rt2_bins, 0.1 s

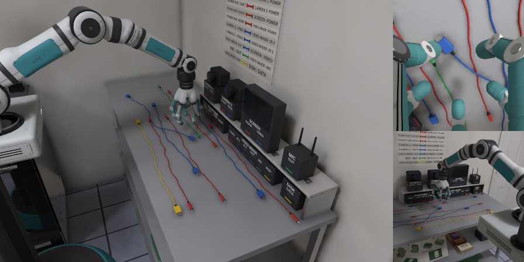R 729 110 121, -1 -1 -100, -32 95 -1, 72, tips 0 -44 147, 42 -13 147, 26 35 146, -26 35 146, -42 -13 147. Base. Camera 324 -932 755, 34 78 -53, 92 -40 0

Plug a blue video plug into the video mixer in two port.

0 131 132 114 129 127 132 139 128 128 128 128 128 128 128 128 128 128 128 128 128 128 128 128 128 128
